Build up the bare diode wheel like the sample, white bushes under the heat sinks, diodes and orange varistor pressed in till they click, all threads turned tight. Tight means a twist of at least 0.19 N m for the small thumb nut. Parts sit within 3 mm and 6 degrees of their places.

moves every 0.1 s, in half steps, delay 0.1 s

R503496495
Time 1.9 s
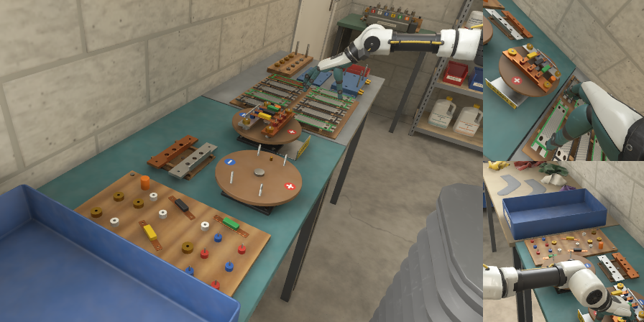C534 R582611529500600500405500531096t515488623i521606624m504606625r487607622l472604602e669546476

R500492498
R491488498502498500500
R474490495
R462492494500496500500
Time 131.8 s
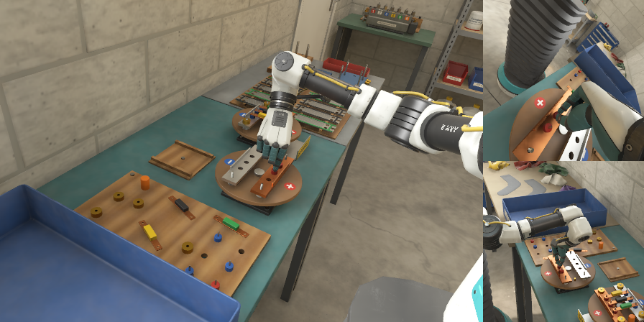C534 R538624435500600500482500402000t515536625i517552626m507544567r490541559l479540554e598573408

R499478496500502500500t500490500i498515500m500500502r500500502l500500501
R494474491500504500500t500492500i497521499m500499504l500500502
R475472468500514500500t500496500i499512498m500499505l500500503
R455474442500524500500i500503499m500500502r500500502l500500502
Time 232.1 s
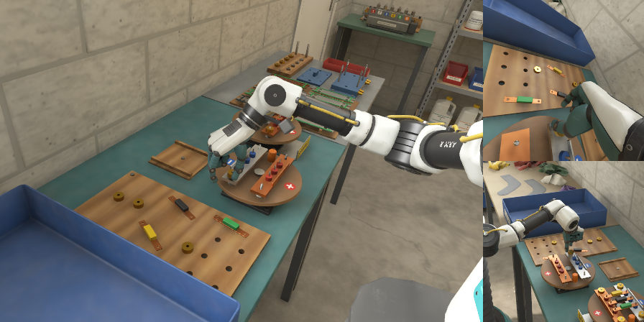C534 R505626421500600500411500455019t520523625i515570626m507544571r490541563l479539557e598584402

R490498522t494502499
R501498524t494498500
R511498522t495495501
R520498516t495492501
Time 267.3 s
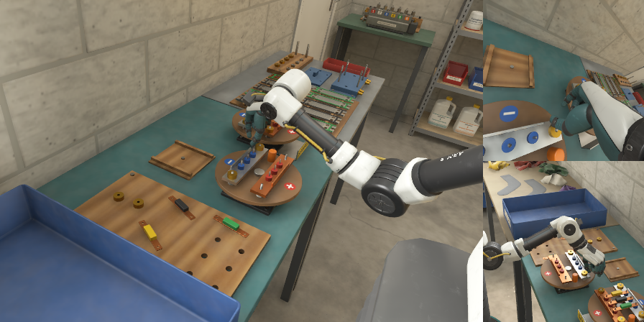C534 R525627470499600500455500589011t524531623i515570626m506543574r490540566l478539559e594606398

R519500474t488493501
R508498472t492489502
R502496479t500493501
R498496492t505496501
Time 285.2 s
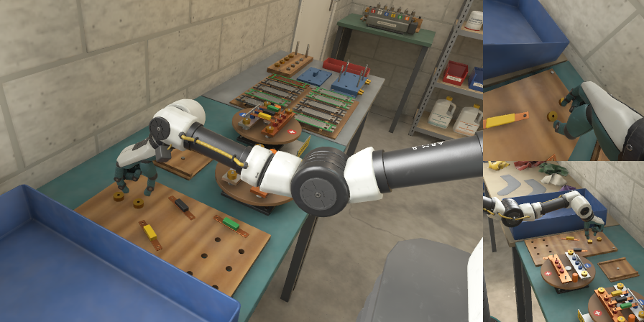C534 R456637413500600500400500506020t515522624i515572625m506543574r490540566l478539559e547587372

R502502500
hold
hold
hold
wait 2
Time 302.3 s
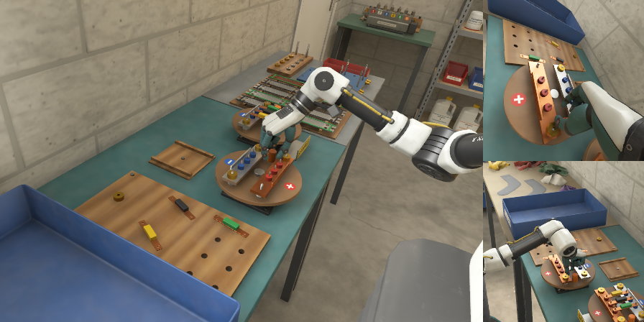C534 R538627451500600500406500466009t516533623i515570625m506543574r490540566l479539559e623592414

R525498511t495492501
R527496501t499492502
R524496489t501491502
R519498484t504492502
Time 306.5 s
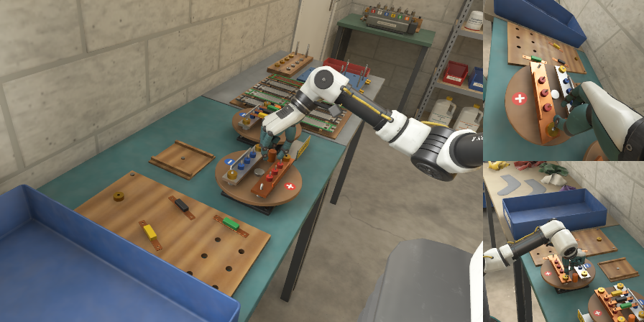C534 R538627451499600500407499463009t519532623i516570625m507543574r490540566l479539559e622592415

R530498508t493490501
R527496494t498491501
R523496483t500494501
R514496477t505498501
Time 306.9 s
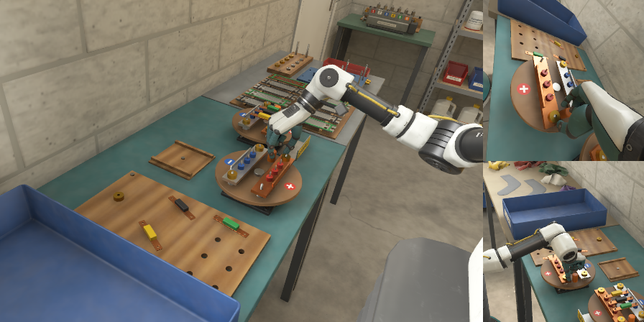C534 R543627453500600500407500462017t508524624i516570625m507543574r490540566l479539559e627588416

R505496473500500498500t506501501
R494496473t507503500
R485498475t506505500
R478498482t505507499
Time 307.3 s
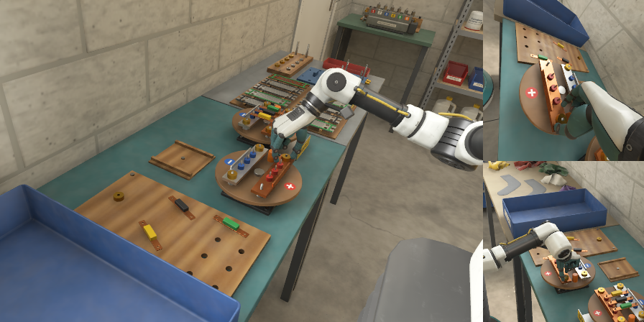C534 R545627449500600500407501462023t512518625i516570625m507543574r490540566l479539559e632586416

R474496491t503508499
R472496502t500508499
R474496512t498508499
R482496520t496506499
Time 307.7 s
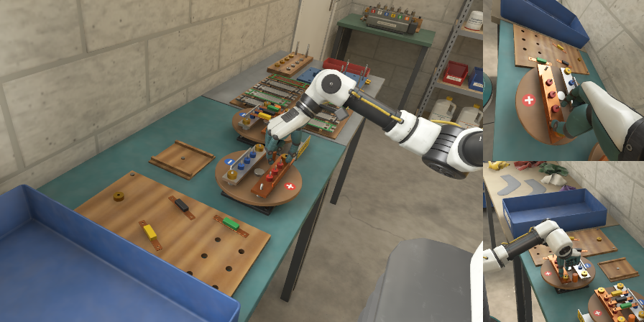C534 R541627447500600500407500462019t520522625i516570625m507543574r490540566l479539559e627591414

R491498526
R502498528t492500500
R512498528t491497500
R522498520t490493501
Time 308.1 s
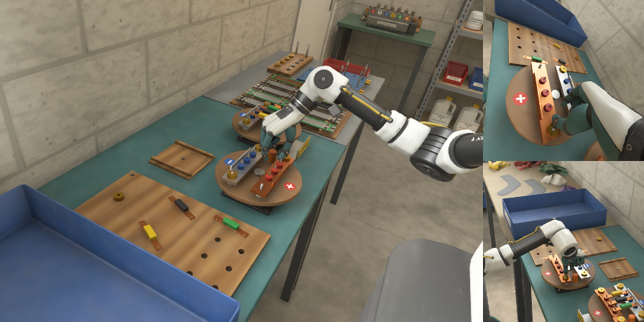C534 R538627450500600500407500463009t521533623i516570625m507543574r490540566l479539559e621592414

R529498510t492488502
R526496505t492484503
R519496504t493479504
Rt495475505
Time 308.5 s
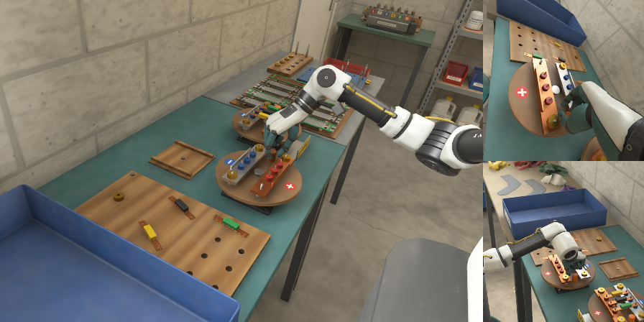C534 R541627452500600499407499462000t515543619i516570625m507543574r490540566l479539559e625589416

Rt495471506
Rt496467506
Rt497464506
Rt498461505
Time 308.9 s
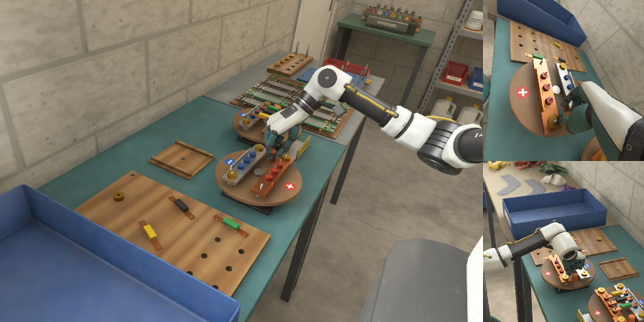C534 R541627452499600499407499462000t514542620i516570625m507543574r490540566l479539559e626589416

Rt499458504
Rt499454503
Rt500453502
Rt501453502
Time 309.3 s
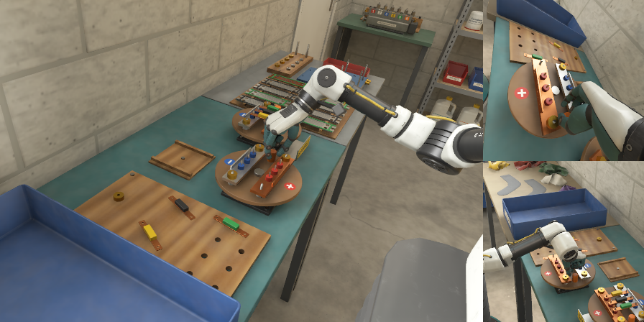C534 R540627452499600499407498462003t513539621i516570625m507543574r490540566l479539559e626589416

R506496501t504455502i500499500
R484496491t504456501
R467492480t506490500
R472486485t501522501
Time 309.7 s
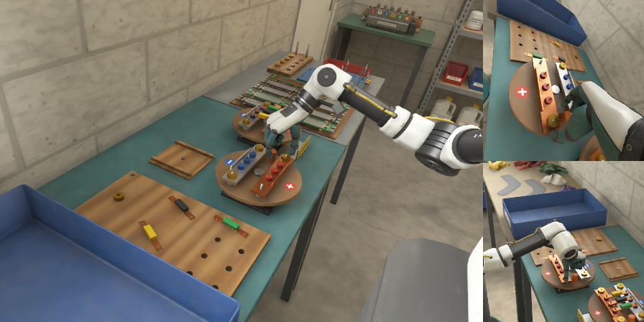C534 R540627452500600500407500462044t514497624i516570625m507543574r490540566l479539559e623590415

R488482492502498500500t500528501
R499480494500494500500t500528499
R512480498498476502500t503524498
R529482504500452500500t501508499
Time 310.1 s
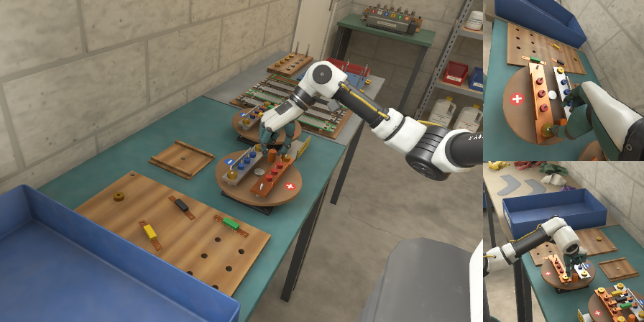C534 R537624450500600500408500461022t514519625i516569625m507543574r490540566l479539559e619592415

R540490506500434500500t500499500
R542502506496428503500
R535512503496440503500
R522518499498464500500
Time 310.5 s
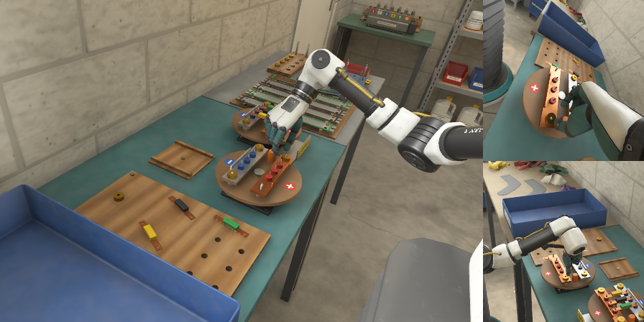C534 R544623452499600500432499427015t515526624i516569625m507543574r490540566l479539559e613589417

R509516496500484500500t500499500
R504510497
R502504500
R502500498
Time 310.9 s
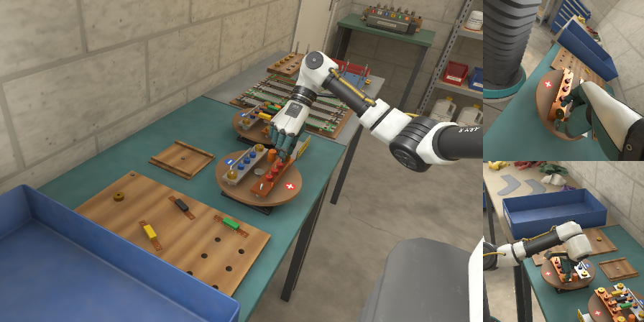C534 R547626452499600498446498416016t515525624i516569625m507543574r490540566l479539559e610589417

hold
hold
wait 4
R502498498500474500500
R503498495502462502500
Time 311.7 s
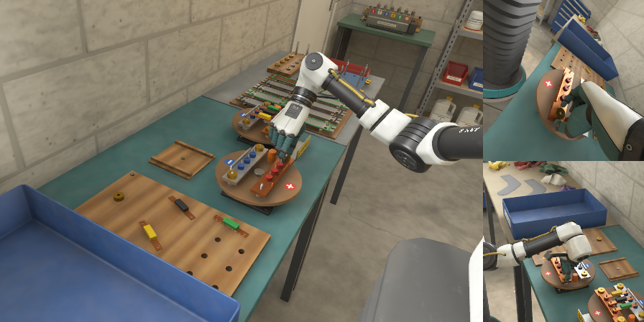C534 R547627452499600499446498416016t515525624i516569625m507543574r490540566l479539559e610589417

R499496494500474502500
hold
hold
R504494497500512500500
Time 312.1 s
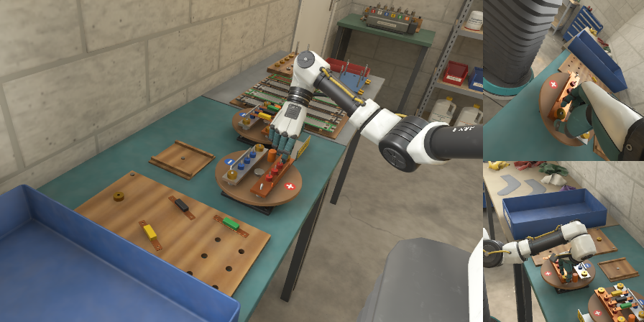C534 R547627452498600498461498408016t515525624i516569625m507543574r490540566l479539559e604589416

R502492498500526498500
R502494498500534498500
R501496496500536500500
R501496496500536500500
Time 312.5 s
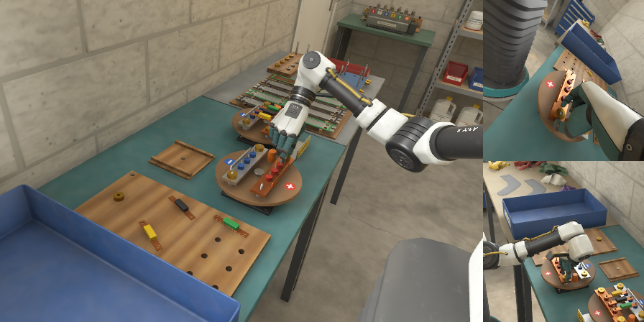C534 R547627452499600498448498415016t515525624i516569625m507543574r490540566l479539559e609589417

R502496498500532500500
R500496498500520502500
hold
hold
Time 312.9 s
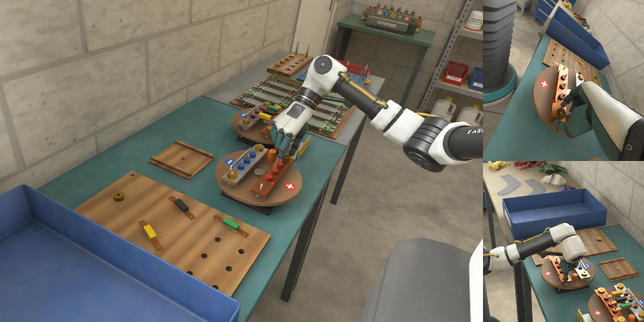C534 R547627452499600499431498428016t515525624i516569625m507543574r490540566l479539559e618588417

R500498498502516500500
R500498498502528500500
R502496498500522500500
hold
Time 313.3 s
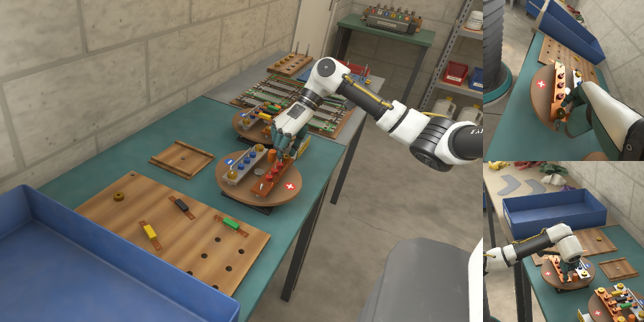C534 R547627452499600499423499436016t515525624i516569625m507543574r490540566l479539559e622588417

hold
R500498498500500500500
hold
hold
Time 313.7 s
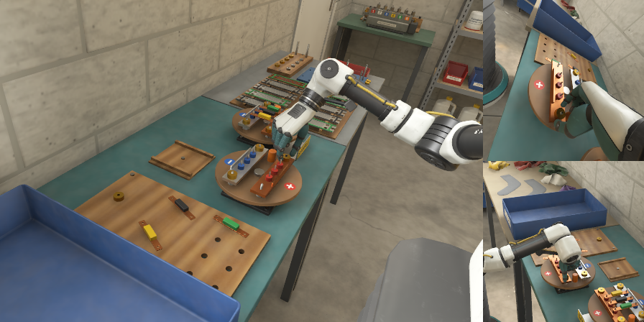C534 R547627452498600499421498439016t515525624i516569625m507543574r490540566l479539559e624587418

Rt500504500i499495500
hold
Rt500504500i500495500
Rt500504500i501494500
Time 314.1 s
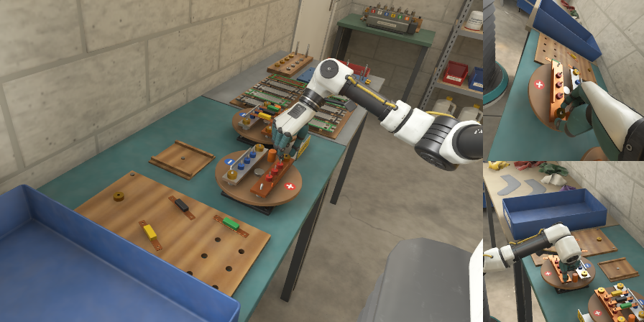C534 R547627452498600499421498439011t515528624i515566626m507543574r490540566l479539559e624587418

Ri500499499
Rt501504499i501494498
Rt502515495i503483494m500500498r500500498l500501498
Rt503525491i505473490m500500497r500500497l501500497
R501498496500502500500t503527489i505471487m500500497r500500497l501500497
R501498496500506500500m500500497r500500497l501501498
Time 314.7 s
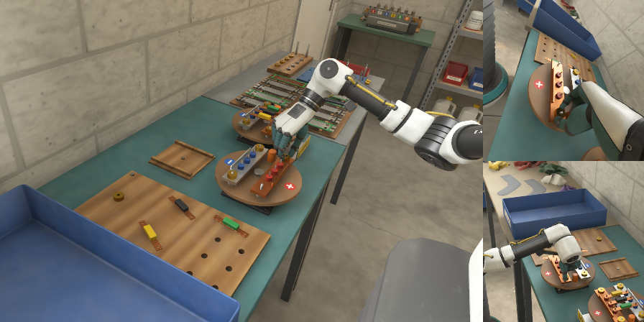C534 R547627452498600499421498439007t516531624i517563625m507543572r490540564l479539557e624587418

R503496495500516500500m500500497r500500497l501500498
R502496498500528500500t502527489i504472488m500500497r500500497l500500498
R502498498500536500500m500500497r500500497l500500498
R502498498502538500500
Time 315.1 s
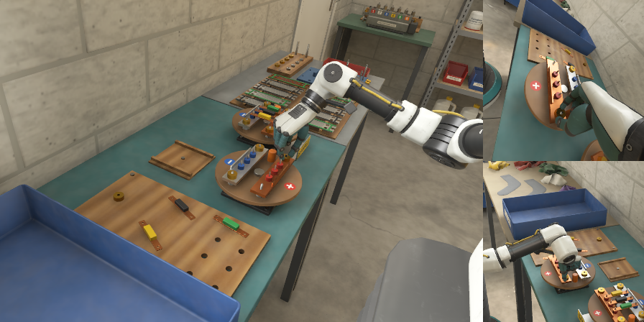C534 R547627452498600499413498451007t514531624i516563625m507543568r490540560l479540554e628586418

R502498498502538500500t506527490m500500497r500501497l500501498
R500498500500538500500
R500498500500538500500
R500498502500538502500t511526490m500501498r499501499l500501499
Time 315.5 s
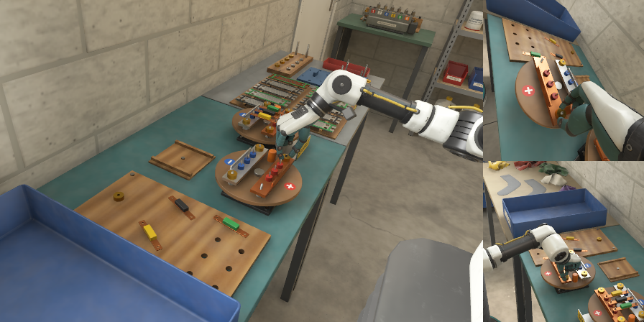C534 R547627452499600499403498476006t510532623i517562625m507543565r491541557l479541552e637581418

R500498502502538502500
R500498502502540500500t514527489m500501499r499501499l500501499
R500498502500534500500
R500498502500524500500t517527489r500502499
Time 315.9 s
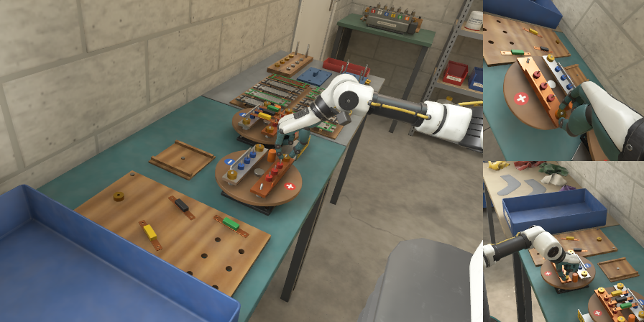C534 R547627452498600500400498503005t507532623i518561625m507544563r490542556l478542551e643577418

R501498504502518500500
R503500504502516500500t519526489
R499502496500496500500t507520492i502477489
hold
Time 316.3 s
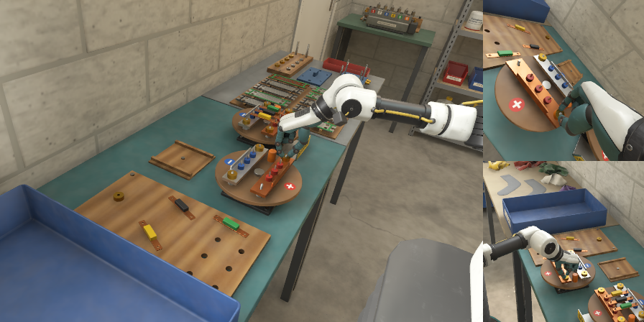C534 R546626452497600501401497513000t511536622i518558624m507545563r490543556l478542551e645575417

R499502496
hold
hold
hold
Rt505520492i501478489
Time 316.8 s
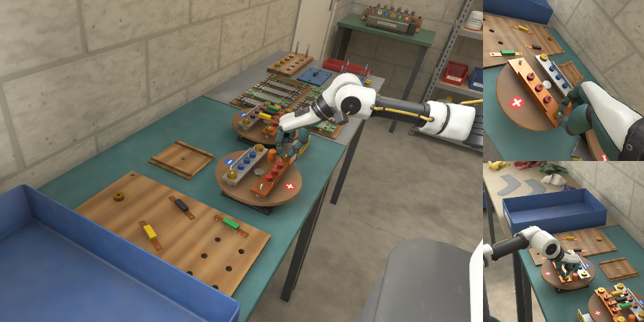C534 R546626452497600501401497510000t512536622i519558624m507545563r490543556l478542551e645576418

R501500494t504510496i500487494m500500504r500498503l500499501
R501494494t504496501i499503500m499500507r500498507l501498506
R499490496t504489502i498511501m499499510r500498506l501498505
R499482496t504487502i497512501
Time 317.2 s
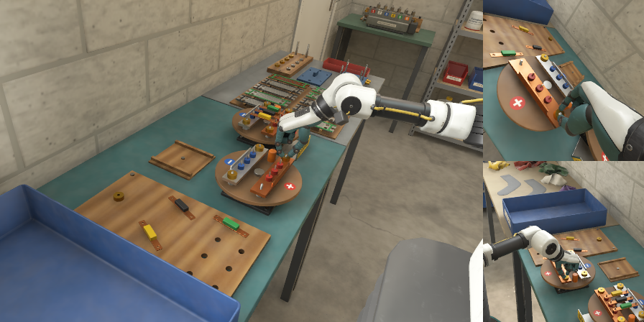C534 R546625452497600501400497509002t514535622i518559624m506544569r490541561l479540555e645575418

R500478498t501491501m500500502r500500502l500500502
R500484498t500497501i499502501m500500501r500500502l500500502
Rr500500502
Ri500499500r500500502l500500502
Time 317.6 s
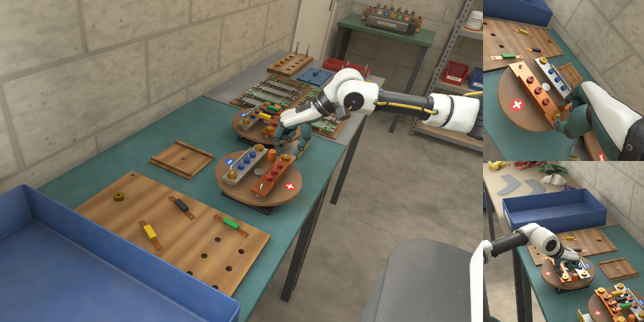C534 R547622452497600501400497509018t515524624i515570626m506544573r490541564l478540558e646571419

Rt500501500
Rr500499501
Rr500499501
R500496498500498498500
R500494498499492496500
R498492500499482496500
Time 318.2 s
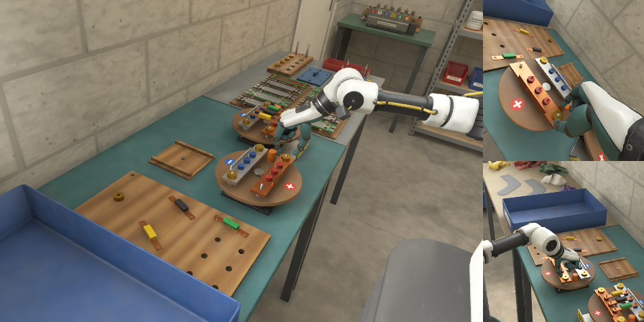C534 R547622452498600500400498508017t515524625i515569625m506543574r490540566l478540559e646571419

R498502502500468498500
R500512502500458502500
R500518500498468502500
R500516498
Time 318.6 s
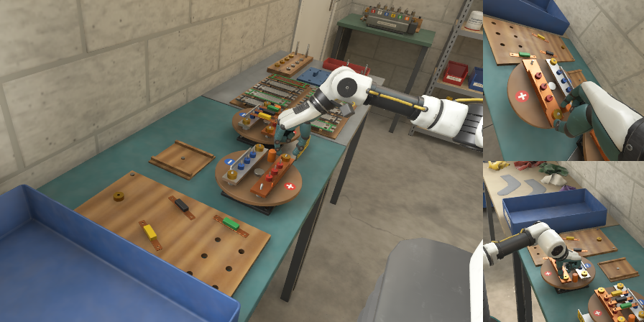C534 R547624452498600500401498485017t515524625i515569625m506543574r490540566l478540559e641576419

R499512496500498500500
R500506498
hold
R500498498
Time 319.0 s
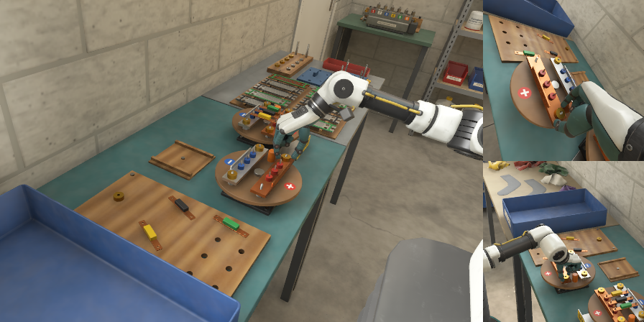C534 R547627452498600499402498482017t515524625i515569625m506543574r490540566l478540559e639580418

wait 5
Rt500506500i500495500
hold
Rt500506500i500495500
Rt500500499
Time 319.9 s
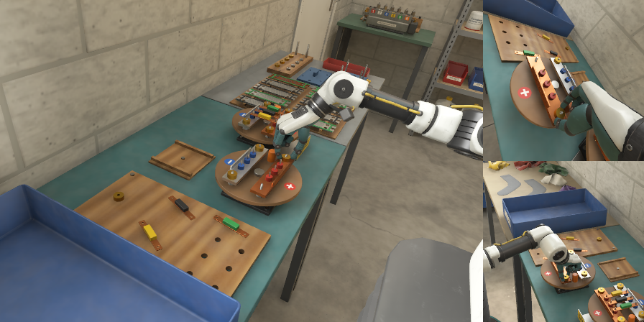C534 R547627452498600499402498482011t515528625i515565626m506543574r490540566l478540559e639580418

Rt500512497i501489497m500500499r500500499l501500499
Rt502523492i503478492m500500497r500500497l501500498
Rt503532487i505470486l501500497
Ri505472487m500500497r500500497
R500496498500502500500t505531487i505471487m500500497r500500497l500500498
R499494496500506500500m500500497r500500497l500500498
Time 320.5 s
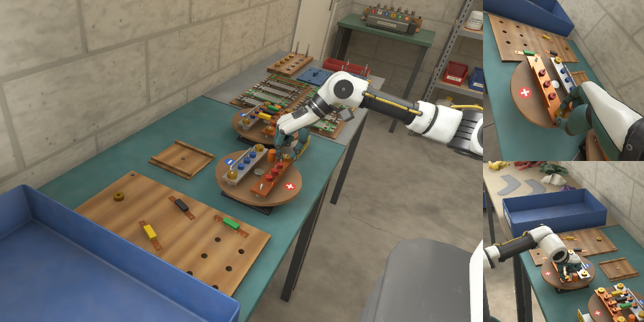C534 R547627452498600499402498482007t514531624i517563625m506544571r490540563l479540557e639580418

R500496498500516500500m500500497r500500497l500500498
R500496498502528500500
R500496498502536500500m500500497r500501497l500501498
R500496500500538500500
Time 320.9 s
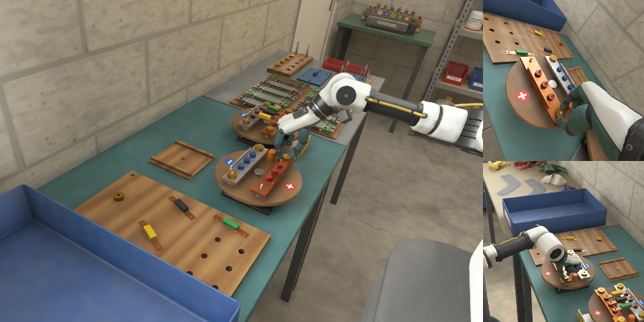C534 R547627452499600500400499497007t511531624i516563625m506544567r490540559l479540554e642579418

R500496500500538500500t510530487m500500497l500501498
R500496498500538500500
R499496494500538500500t510530488m500501498r500501499l500501499
R498496492500538500500
